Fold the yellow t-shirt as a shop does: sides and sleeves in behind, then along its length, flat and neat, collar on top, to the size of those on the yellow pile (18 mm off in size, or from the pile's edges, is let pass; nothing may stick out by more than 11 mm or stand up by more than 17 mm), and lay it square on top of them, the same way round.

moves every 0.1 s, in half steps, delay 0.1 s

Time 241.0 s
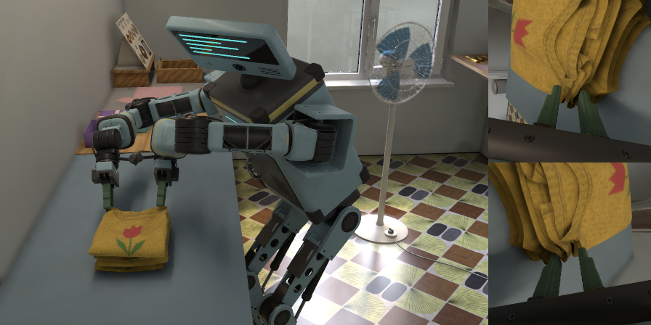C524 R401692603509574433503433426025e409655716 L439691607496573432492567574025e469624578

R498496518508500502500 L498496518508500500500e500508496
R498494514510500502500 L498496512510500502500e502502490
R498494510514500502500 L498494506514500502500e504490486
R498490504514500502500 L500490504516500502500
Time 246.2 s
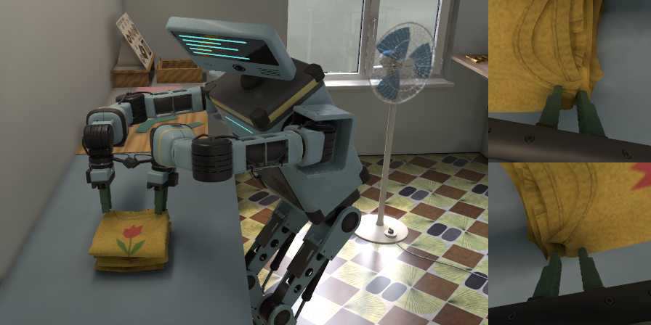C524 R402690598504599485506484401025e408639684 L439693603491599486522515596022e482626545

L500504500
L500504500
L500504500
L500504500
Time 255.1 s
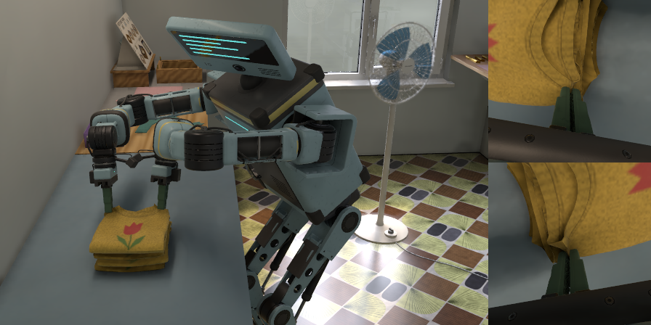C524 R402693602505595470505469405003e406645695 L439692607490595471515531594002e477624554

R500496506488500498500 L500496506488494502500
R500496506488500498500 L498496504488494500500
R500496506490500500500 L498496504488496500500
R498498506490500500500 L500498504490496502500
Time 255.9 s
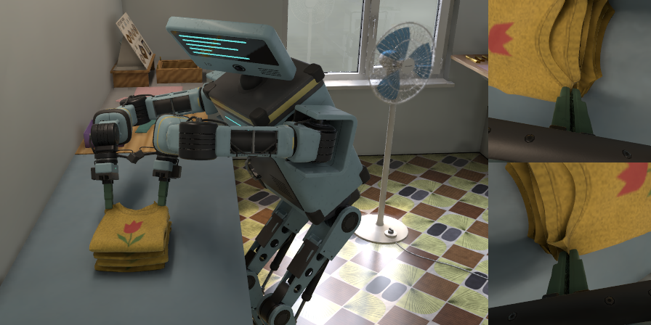C524 R402692604507589456505455411002e406648705 L439691609490590457509544589002e473622564

hold
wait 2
R498500502498500500500 L500500500498498500500
R500500502496500500500 L500500502
R500500504494500500500 L498500506494500502500
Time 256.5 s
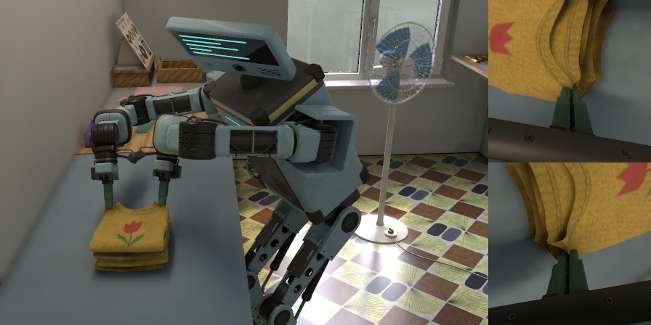C524 R401692604507589455505455411002e406649706 L439691609490589455509546589002e473622565

R500500506492500500500 L498500508492500502500
R500502506490500500500 L500502510490500502500
R500502506490502498500 L500502510490500500500
R500500506490502498500 L500500510490498500500
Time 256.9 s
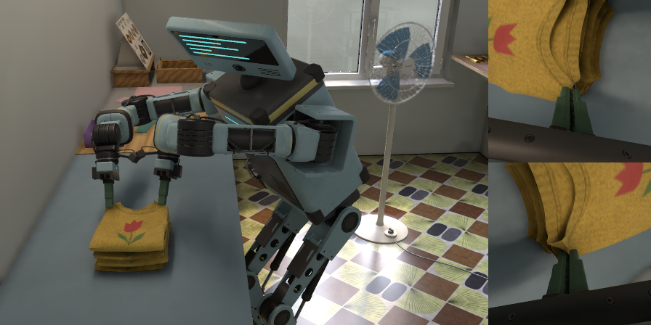C524 R401692605506587451505450413002e407650710 L439691611489586451508550586002e471621569

R500500504490500500500 L500500510492498502500
R500502504 L500500508494500502500
R502500502496500500500 L500500504496500500500
L500500500498500500500
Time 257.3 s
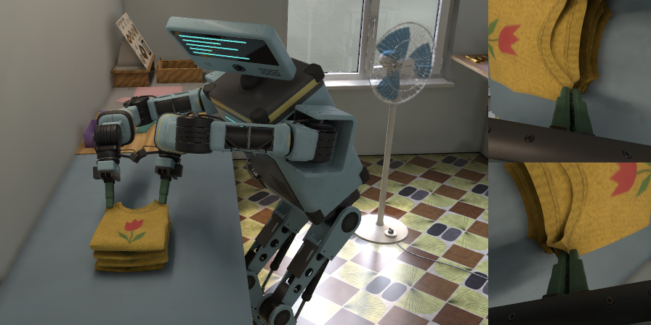C524 R401692606506583445504445417002e408652713 L439691613489583446507555583002e470621574

hold
hold
R500500498500500500510 L500500498500500500507
R500498496 L500498496500500500511
R500496496 L498496496
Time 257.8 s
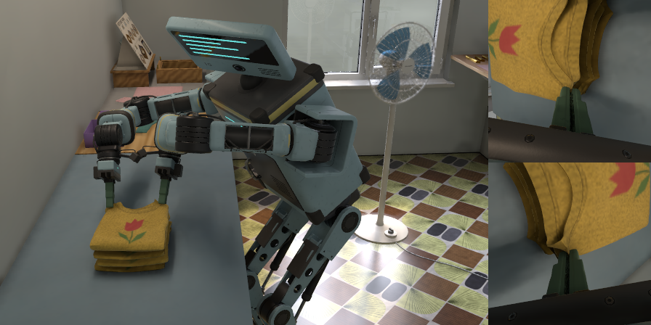C524 R402692606506583444504444417002e408652714 L439691613489583445507556583002e470621574

R500496496500500500516 L498496496500500500516
R500496494 L500496496
L500498496
L500498496
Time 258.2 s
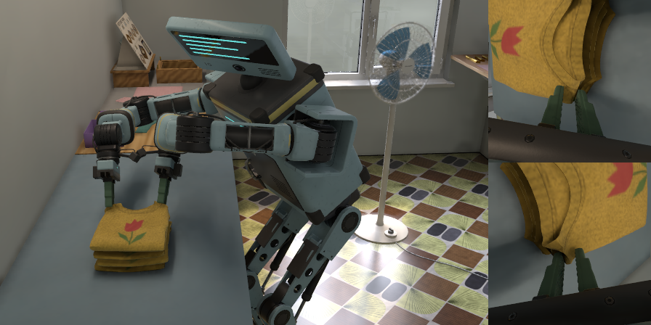C524 R402691605506583445504444417018e408652713 L439691612489583445507556583018e470621573

L500500498
hold
hold
R500500502 L500500504
R500500506 L502498506502500500500
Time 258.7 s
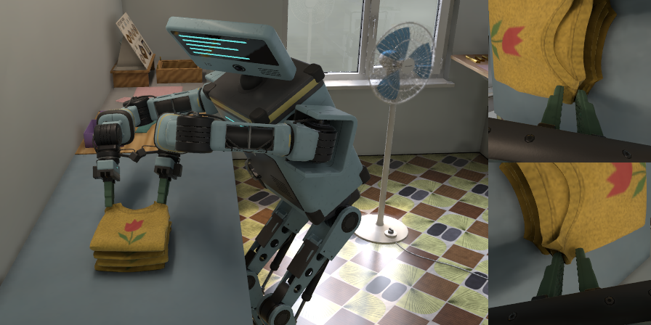C524 R402691605506583445504444417018e408652713 L439691611489583445507556583018e470621573

R498498512502500500500 L502498510504500500500
R498496516506500500500 L502496512504500500500
R498492516508500500500 L502494514506500498500
R498492516508498500500 L502490512508500498500
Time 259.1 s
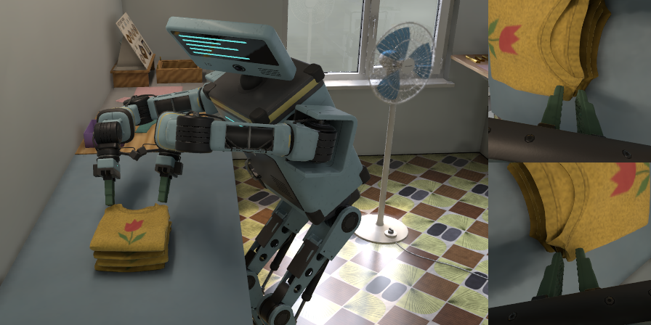C524 R401691607506584446504446416018e408651714 L439690613489584447507554584018e470621574

R498490512508498500500e496480498 L502488508510500498500
R496486510510500500500 L502486504510502500500
R496482506510500502500 L502484504510502500500
R498484506510500502500 L502484502508500500500
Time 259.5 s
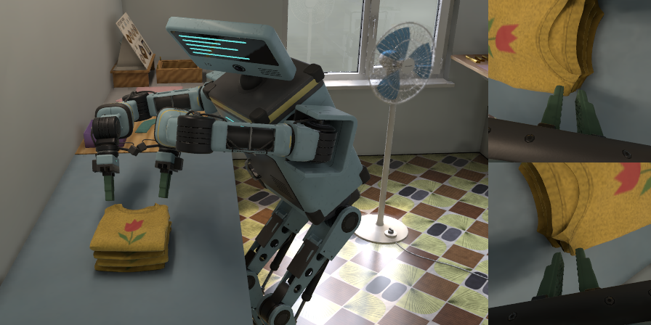C524 R401688610507588453505452412018e407647714 L440687615489588453509547588018e471620571

R500484504508500500500 L502484502508500498500
R500484504506500500500 L502484502508500498500
R498482502506500500500 L500484502506500500500
R498482502508500500500 L500484502506500500500
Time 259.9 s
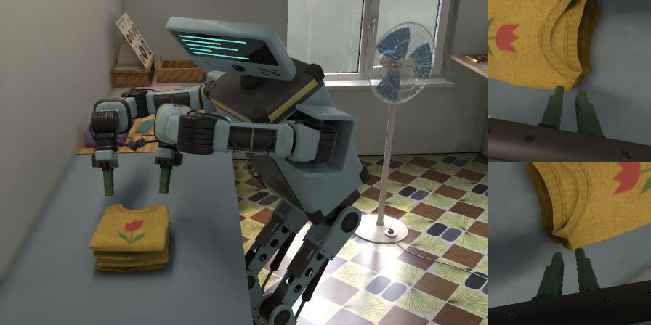C524 R401685611506590457505457410018e406644712 L440684616490590458509543590018e472619568

R498482502 L500484502506500498500
R498484502506500502500 L500486500506500498500
R498488502 L500488500
R500492500502500500500 L500492500502500500500
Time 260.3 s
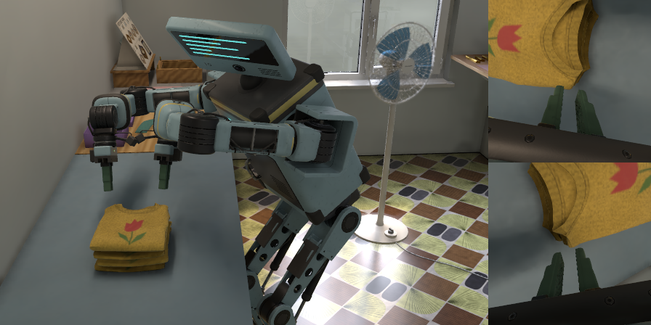C524 R400680612506592462505462408018e406642709 L440680616491592463509538592018e473618566

hold
hold
hold
R502494502502502500503 L504496500502502500504
R502488508506504500509 L508488498504504500509
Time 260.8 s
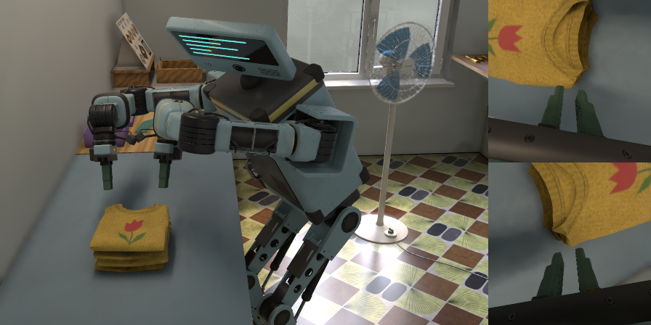C524 R400680612506592462505462408018e406641709 L440679616491593463509538592018e473617566

R506476514510508500500 L512474492508508498500
R509468522512512500508 L518464490512512496508
R513460528516514500500 L524460485514514496500
R515458536518518500506 L526458483516518494506
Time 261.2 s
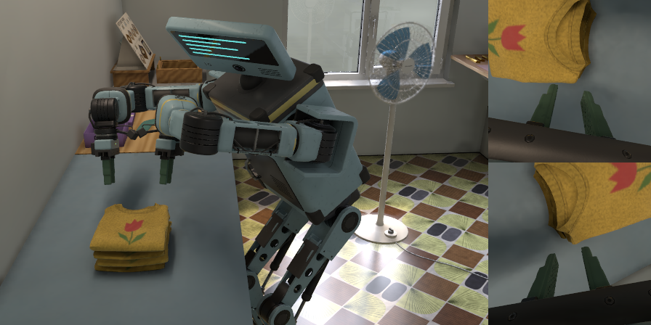C524 R401675615504595468500468405035e405637709 L443674615490595469515532594035e476615560

R519462538518520500500 L528464481516518494500
R521470539514522500504 L527472479512516494504
R521478539510522498500e502474520 L527478479508516494500e527492461
R523480541508524498503 L527480479506516494503
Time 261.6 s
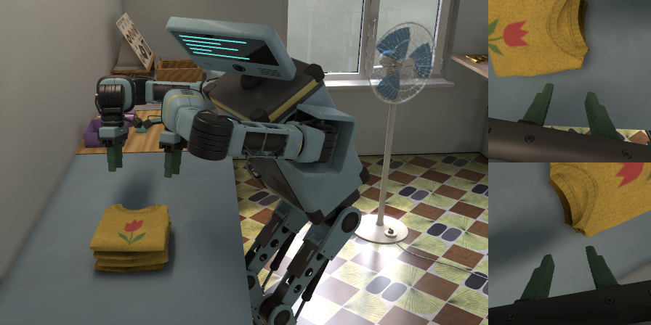C524 R405667622500598479485479403045e405631710 L449666611490598481528521594045e482614550

R527480543508526498500 L527480477504516496500
R529482543508526496503 L527482475504516496503
R529482543506526496500 L527484475504516494500
R531484545506526498504 L527486475504514494504
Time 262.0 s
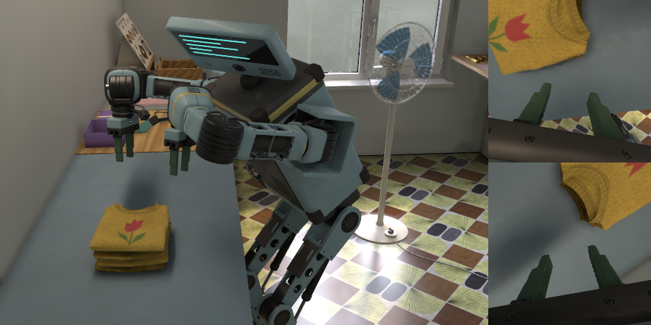C524 R411662632499599484467485407051e406627716 L455662606491599486540516590051e488613542

R535486547506526498500 L527486475506514496500
R537486549508526498503 L529488475506516494503
R537488549508526496500 L527488475504516494500
R537488549506524496503 L525490475504514496503
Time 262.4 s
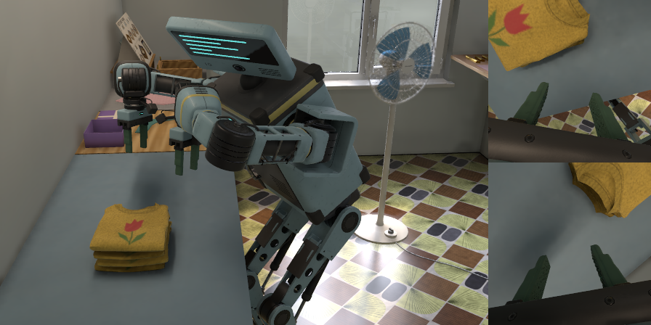C524 R418659642498599489449489415058e408625722 L461659600494599491551511585058e494614535

R539490551506524498500e511486536 L525490477504514496500
R541492551506524498503e513484532 L525492477504514494503
R541494549506522498500e513486532 L525494475504514494500
R541494549506522496503 L523496475504512496503
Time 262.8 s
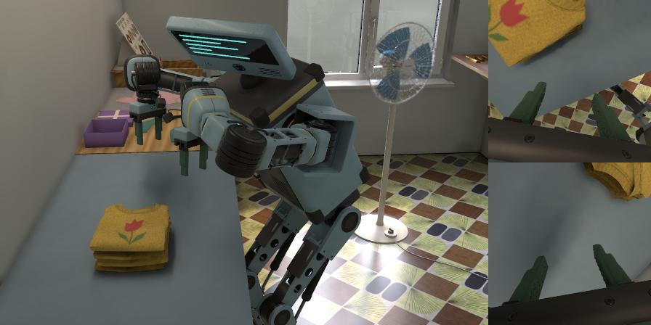C524 R427657653498600494434494426064e410622729 L466657595496600495561507579064e500615529

R541494549506522496500 L523496477504512496500
R539498549506520498500 L523496477504512496500
R537498543506518498500 L519498480504512496500
R533500537504516498500 L516500484502510498500
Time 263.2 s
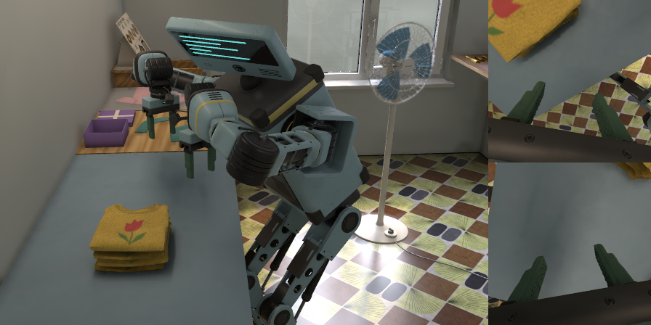C524 R436656664499600498422498437067e413620736 L472656590498600498568503573067e507617524

R523500527502512498500 L512500488502506498500
R512500516502506498503 L506498492502504498503
R504500506 L502500496
R502500502
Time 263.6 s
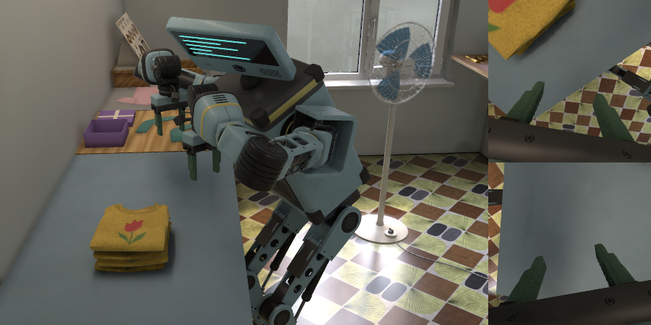C524 R441655669500600500417499444069e415620740 L474656587500600500572500569069e510619522

hold
hold
hold
hold
L494502498500504500500
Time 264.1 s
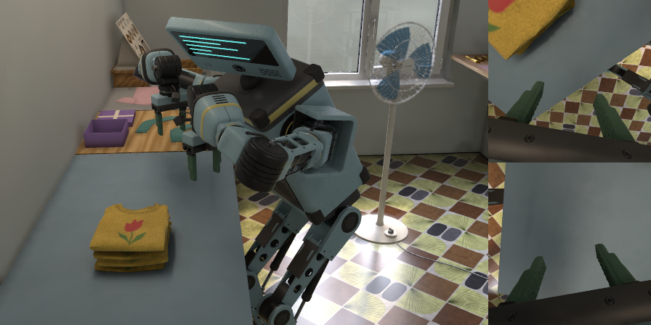C524 R441655670500600500417500444070e415620740 L474656587500600500572500569070e510619522

L488506494500508500494e502496500
L476512487500514500500e502494502
L464516481500522500490e502496500
L453524477500528500500e494508502
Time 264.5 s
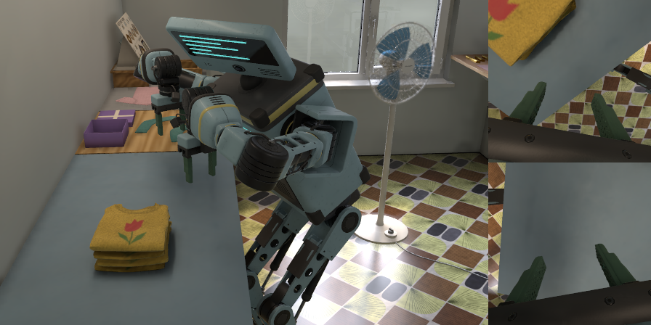C524 R441655670500600500417500444070e415620740 L470658585500600500578500563059e511619522

L447528475500532500495e488516504
L445534477498534500500e484524502
L447534479498534500494
L447534479500532500500
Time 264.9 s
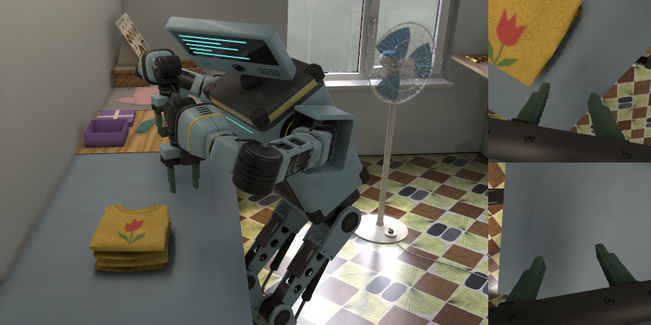C524 R441655670500600500417500444070e415620740 L459664580500600500591500542049e508622522

L448538481500532500500
L448540483500532500500
L448542485500532500496
L448544487500530500500
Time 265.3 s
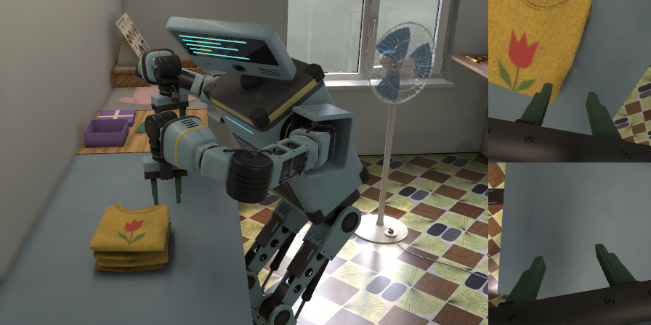C524 R441655670500600500417500444070e415620740 L449671576500600500598500522048e504627524

L450546489500528500500
L456544491500526500500
L464538493498522502500
L474526495498516502500
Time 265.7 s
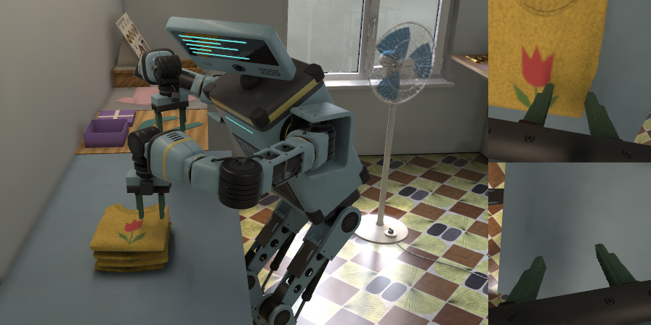C524 R441655670500600500417500444070e415620740 L437682573501600500600499499044e499633528

L484516498500510500497
L492508500500504500497
hold
hold
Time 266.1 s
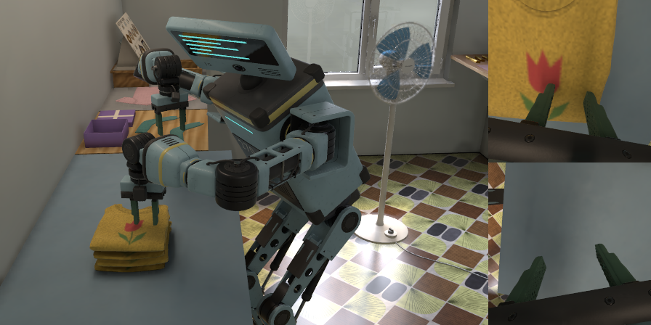C524 R441655670500600500417500444070e415620740 L434685573500600499600500492041e497635529

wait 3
L500502500
L500506500
L500510500
L500510500
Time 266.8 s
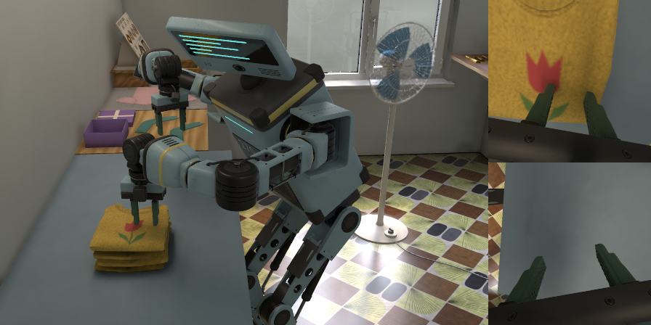C524 R441655670500600500417500444070e415620740 L434686573500600499600500493041e497635529

L500508500
L500508500
L500508500
L500510500
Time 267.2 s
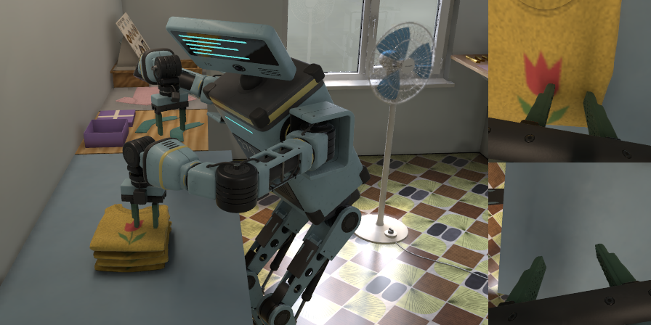C524 R441655670500600500417500444070e415620740 L434688573500600499600500493041e497636529

L500510500
L500510500
L500508500
L500508500
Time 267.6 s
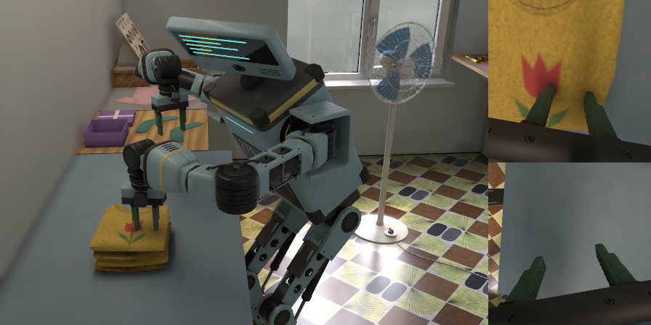C524 R441655670500600500417500444070e415620740 L434690573500600499600500493041e497637529

L500510500
L500510500
L500508500
L500508500
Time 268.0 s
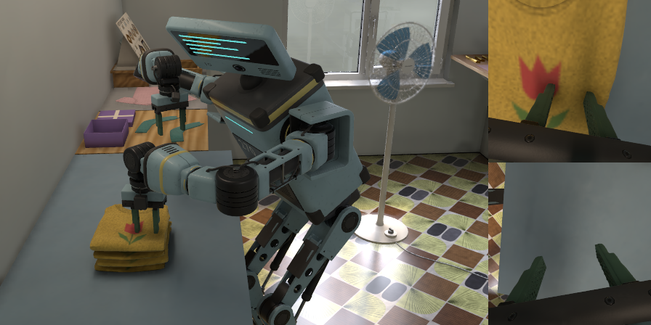C524 R441655670500600500417500444070e415620740 L434692573500600499600500493041e497638529

L500510500
L500510500
L500510500
L500510500
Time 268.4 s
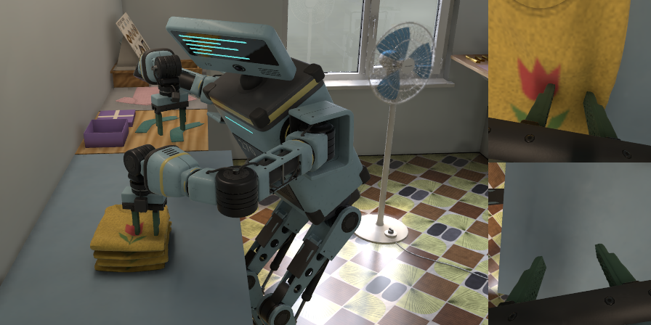C524 R441655670500600500417500444070e415620740 L434694573500600499600500493041e497639529

L500510500
hold
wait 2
L502504500
L502500500
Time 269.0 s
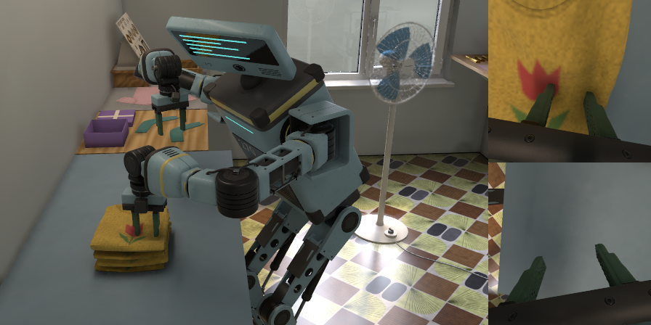C524 R442655670500600500417500444070e415620740 L434695573500600499600500493041e497640529

L500496500
L500492500
L500490500
L500488500
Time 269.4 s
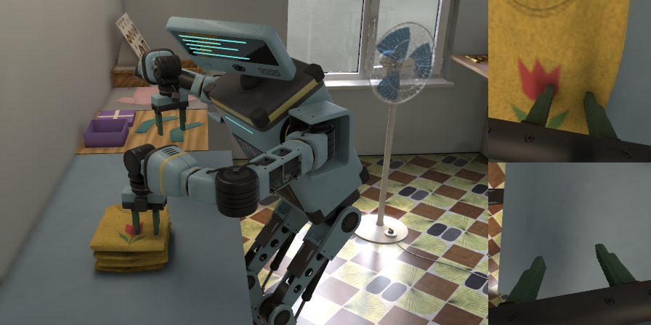C524 R441655670500600500417500444070e415620740 L434693573500600499600500493041e497639529

L500488500
L500488500
L500488500
L500488500
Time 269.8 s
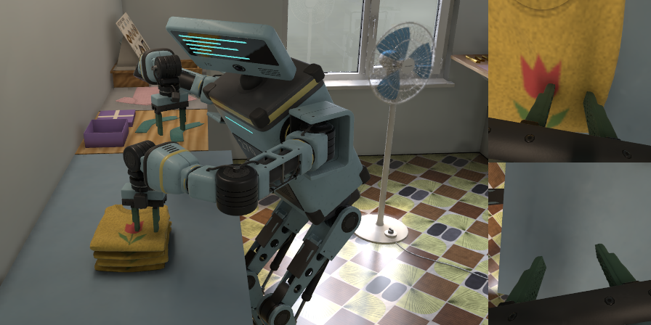C524 R441655670500600500417500444070e415620740 L434691573500600499600500493041e497638529

L500488500
L500488500
L500490500
L500490500
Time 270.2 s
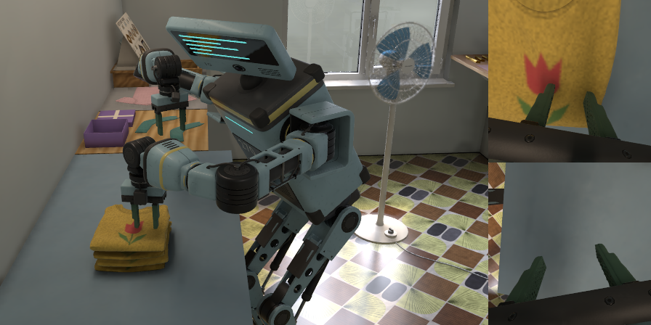C524 R441655670500600500417500444070e415620740 L434688573500600499600500493041e497637529

L500488500
L500488500
L500488500
L500488500
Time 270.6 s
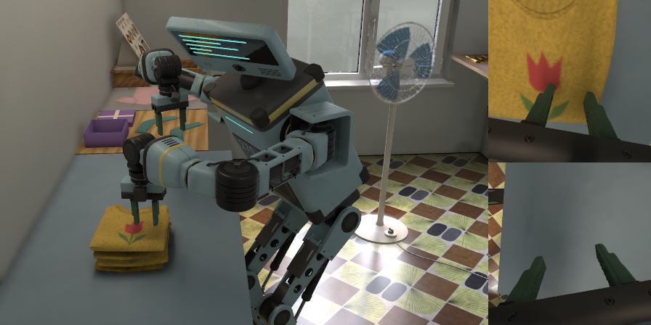C524 R441655670500600500417500444070e415620740 L434686573500600499600500493041e497636529

L500488500
L500490500
L500492500e500488500
hold
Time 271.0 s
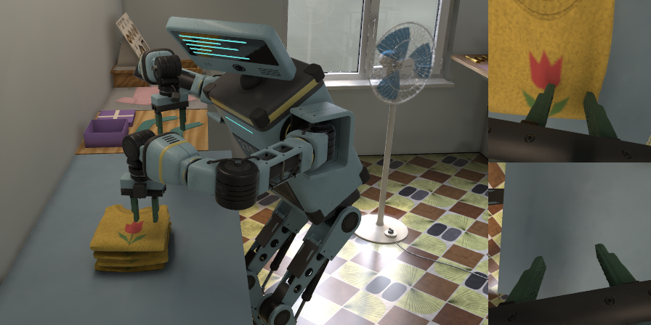C524 R441655670500600500417500444070e415620740 L434683573500600499600500493041e497634529

hold
hold
L502498488500496500500
L503496476502492500500
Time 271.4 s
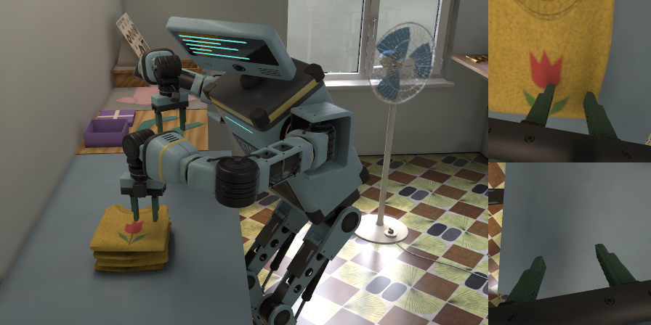C524 R441655670500600500417500444070e415620740 L434683573500600499600500493041e497633529

L503500466502490500500
L503510464500490500500
L503518466500492500500
L503524472500492500500
